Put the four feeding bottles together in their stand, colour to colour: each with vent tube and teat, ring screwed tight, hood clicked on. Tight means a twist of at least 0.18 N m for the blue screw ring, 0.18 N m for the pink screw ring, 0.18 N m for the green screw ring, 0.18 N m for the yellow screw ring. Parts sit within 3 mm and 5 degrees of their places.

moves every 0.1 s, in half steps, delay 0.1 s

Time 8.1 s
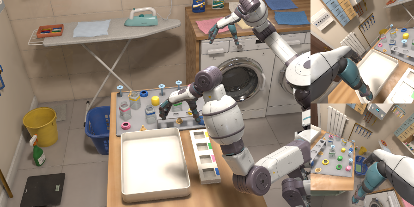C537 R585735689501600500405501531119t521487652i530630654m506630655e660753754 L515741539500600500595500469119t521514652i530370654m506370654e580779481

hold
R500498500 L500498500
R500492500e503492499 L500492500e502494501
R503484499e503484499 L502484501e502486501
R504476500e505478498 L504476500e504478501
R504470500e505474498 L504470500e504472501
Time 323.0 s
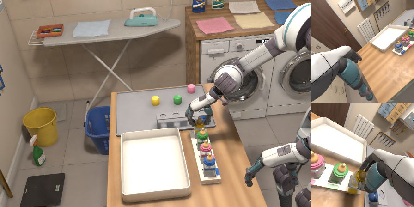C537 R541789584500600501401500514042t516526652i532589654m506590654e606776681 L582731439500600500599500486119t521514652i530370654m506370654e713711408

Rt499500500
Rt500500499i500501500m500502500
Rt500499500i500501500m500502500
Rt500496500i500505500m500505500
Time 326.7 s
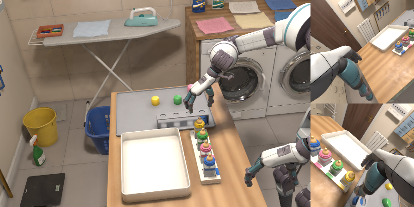C537 R543770594501600502406502466074t522512653i534608655m509605655e603746709 L582731439500600500599500486119t521514652i530370654m506370654e713711408

R503504525498462499500t500502500i500495500m500495500
R504506523498462499500t500502500i500496500e525428557
R504506523498462499500t500505500m500496500
R505506526499462497500t500499500m500499500
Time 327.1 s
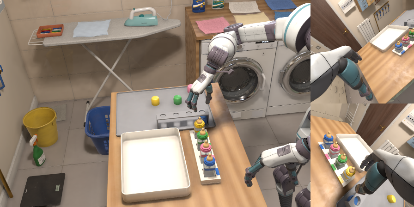C537 R544772599501600502419502441062t521516653i534600655m509599655e608732720 L582731439500600500599500486119t521514652i530370654m506370654e713711408

R503508525497462497500t500499500
R503510525496464499500t500499500
R503510525498464499500t500501500
R503510525498462499500
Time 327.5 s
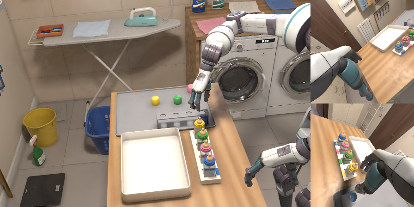C537 R545773604501600502438502422061t521516653i534599655m509598655e611718727 L582731439500600500599500486119t521514652i530370654m506370654e713711408

R504514523498462499500
R504518523498462499500
R503526525498462499500
R503530525498462499500
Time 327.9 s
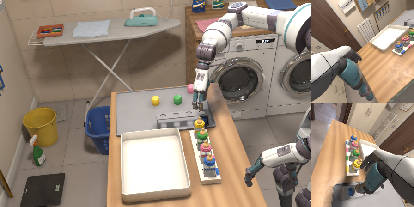C537 R546776609501600501462501407061t521517653i534599655m509598655e613711729 L582731439500600500599500486119t521514652i530370654m506370654e713711408

R503534525500464500500
R504534523500464500500
R506534524501462498500
R504534523501464498500
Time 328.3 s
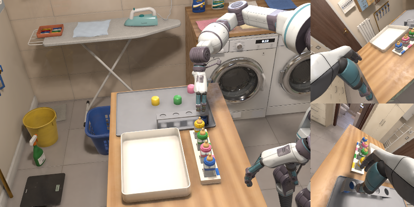C537 R547783614500600500488500401061t521517653i534599655m509598655e613713729 L582731439500600500599500486119t521514652i530370654m506370654e713711408

R502540518500472500500
R502542511500482500500
R502528505
hold
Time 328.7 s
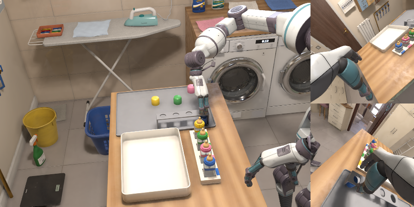C537 R548792617500600500507500400061t521517653i534599655m509598655e613719728 L582731439500600500599500486119t521514652i530370654m506370654e713711408

hold
hold
R499522502503500499500
R499544502
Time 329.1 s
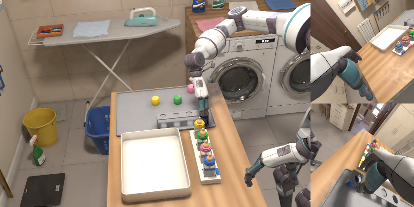C537 R548792617500600500506500400061t521517653i534599655m509598655e613720727 L582731439500600500599500486119t521514652i530370654m506370654e713711408

R499558502
R499560502
R499558504
R499550508502500501500
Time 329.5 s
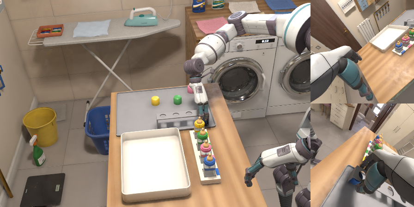C537 R548804618501600501507501400061t521517653i534599655m509598655e614728725 L582731439500600500599500486119t521514652i530370654m506370654e713711408

R499526513510500502500
R499504519518500503500
R500492517525500503500
R500492511527500502500
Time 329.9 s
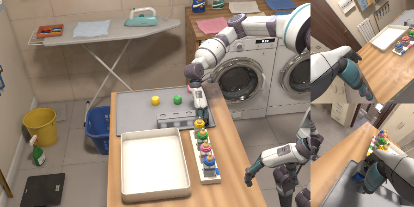C537 R547809621500600510507510401061t521517653i534599655m509598655e613728724 L582730439500600500599500486119t521514652i530370654m506370654e713711408

R500490506530500501500
R500490506532500501500
R499492508532500501500
R500492506529500503500
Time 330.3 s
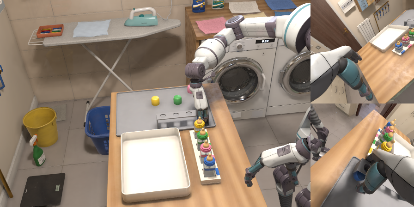C537 R548807624499595531507531405061t521517653i534599655m509598655e608732720 L582731439500600500599500486119t521514652i530370654m506370654e713711408

R500492506529500503500
R500494506532500501500i500499500
R500494504532500501500
R500494504530500501500
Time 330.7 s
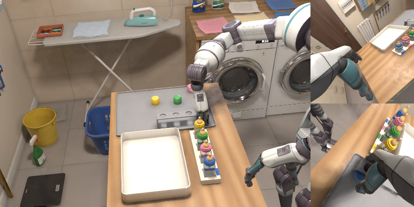C537 R547805626497586551506551414061t521517653i534599655m509598655e602737714 L582731439500600500599500486119t521514652i530370654m506370654e713711408

R500496504527500502500
R500498504521500502500
R499498502513500501500i500499500
R500498500
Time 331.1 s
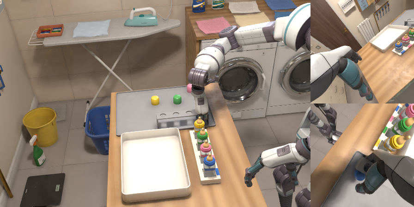C537 R547804628497576564505565424060t521517653i534598655m509598655e598740709 L582731439500600500599500486119t521514652i530370654m506370654e713711408

hold
hold
R501496492494500500500i500501500
R502488484485498499500
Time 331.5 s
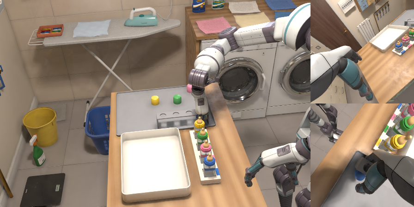C537 R547803628497576565505565424060t521517653i534598655m509598655e598741709 L582731439500600500599500486119t521514652i530370654m506370654e713711408

R504480474477498500500
R504476467473500498500
R502476467471500497500
R503478471473498498500
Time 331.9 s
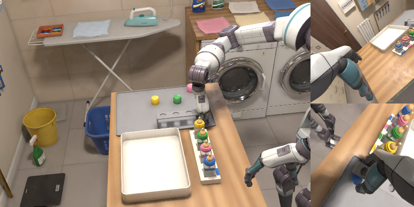C537 R548800621497586552507552415060t521517653i534599655m509598655e600738712 L582730439500600500599500486119t521514652i530370654m506370654e713711408

R503472482481500499500
R501464492
R500454500497504497500
R499448504497510497500
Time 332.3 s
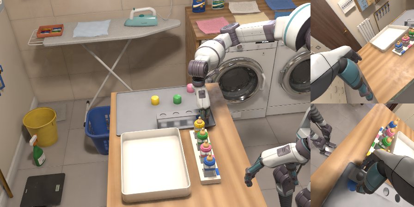C537 R548793617497591542507542409060t521517653i534599655m509598655e601735714 L582731439500600500599500486119t521514652i530370654m506370654e713711408

R495458509495520496500
R495476513492528493500
R496488516491532490500
R495492518490534492500
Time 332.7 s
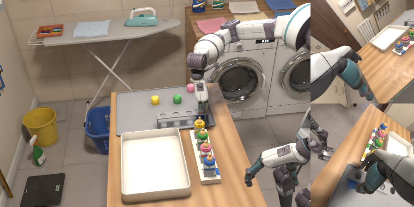C537 R548786619508592537494538408060t521517653i534599655m509598655e603730717 L582731439500600500599500486119t521514652i530370654m506370654e713711408

R496498516490534494500
R496498516490534494500
R496498516490534494500
R495500518489534496500
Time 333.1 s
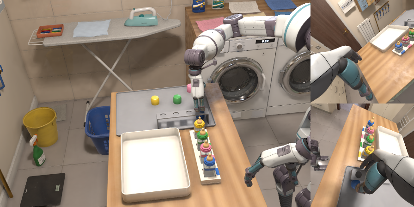C537 R548785622519594529475533409060t521517653i534599655m509598655e606726722 L582731439500600500599500486119t521514652i530370654m506370654e713711408

R497502518489534496500
R498500516489534496500
R498500516488534498500
R498500516487534499500
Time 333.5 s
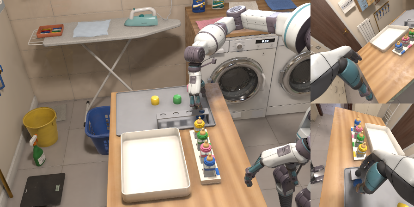C537 R548785625529595514452527417060t521517653i534599655m509598655e612712729 L582731439500600500599500486119t521514652i530370654m506370654e713711408

R500500517487534499500
R500498517487532499500
R498500516487532501500
R498502516487534501500
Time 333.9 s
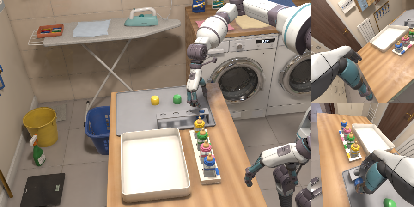C537 R547785628531595498433521429060t521517653i534599655m509598655e613685732 L582730439500600500599500486119t521514652i530370654m506370654e713711408

R500504517487536501500
R501504520489534502500
R501506520488534504500
R504510519488534504500
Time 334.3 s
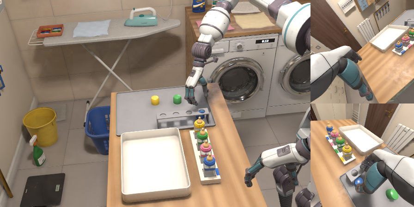C537 R547785631527595482417514447060t521517653i534599655m509598655e613666730 L582731439500600500599500486119t521514652i530370654m506370654e713711408

R504514519488534504500
R504514519488532504500
R502516516490530505500e534528522
R501516513492530505500e533532521
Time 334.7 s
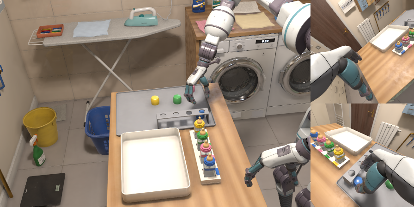C537 R548788634519593468406508467060t521517653i534599655m509598655e619667733 L582731439500600500599500486119t521514652i530370654m506370654e713711408

R502520511492530505500e531534520
R502522511491530507500e528536517
R501532509493526506500e512538509
R501542498496518505500e493540502
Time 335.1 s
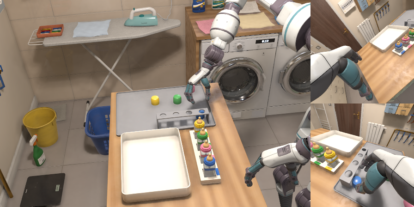C537 R548792636507591459401503488060t521517653i534599655m509598655e624674736 L582731439500600500599500486119t521514652i530370654m506370654e713711408

R501540492e489538500
R500522496499504502500e494520500
Re498506499
hold
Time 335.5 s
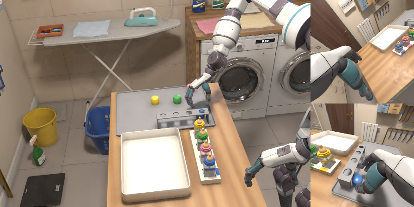C537 R547798635503590458400501494060t521517653i534599655m509598655e622679736 L582731439500600500599500486119t521514652i530370654m506370654e713711408

R502500501
hold
R499510497501500498500
R500524496
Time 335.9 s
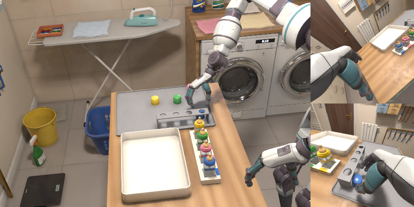C537 R548799635503591458400501494060t521517653i534599655m509598655e622680736 L582731439500600500599500486119t521514652i530370654m506370654e713711408

R501536492
R501540487
R500536483
R502534484
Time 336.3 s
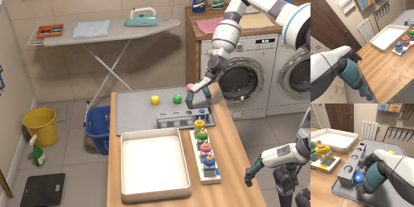C537 R548805634504591458400501494060t521517653i534599655m509598655e620685735 L582731439500600500599500486119t521514652i530370654m506370654e713711408

R501526487
R500514494
R501504498
hold
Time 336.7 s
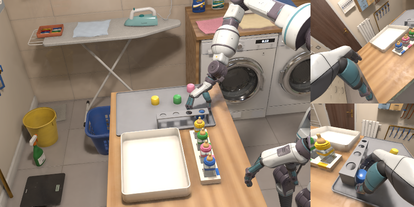C537 R548810631504591458400501494060t521517653i534599655m509598655e617691734 L582731439500600500599500486119t521514652i530370654m506370654e713711408

hold
Rt500502500i500498500m500498500
Rt500505500i500495500m500494500
Rt500509500i500491500m500491500
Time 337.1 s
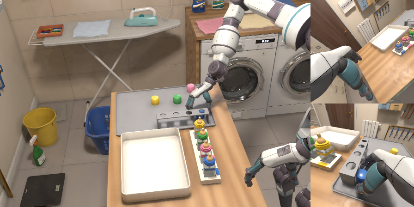C537 R548810631504591458400501494057t522519653i534597655m509596655e617691734 L582731439500600500599500486119t521514652i530370654m506370654e713711408

Rt500511500i500490500m500490500
Rt500511500i500489500m500495500
Rt500498500i500495500m501500500
Rt500509498i499496499m500495498
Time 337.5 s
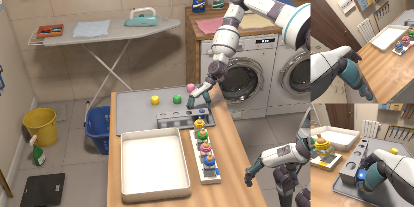C537 R548810631504591458400501494043t521525654i534588655m509590655e617691734 L582731439500600500599500486119t521514652i530370654m506370654e713711408

Rt502520495i499492497m500489496
R499498502t502524495i499491498
R498490512t502524494i499489497m499488496
R498480523t502526493i498488497m499487496
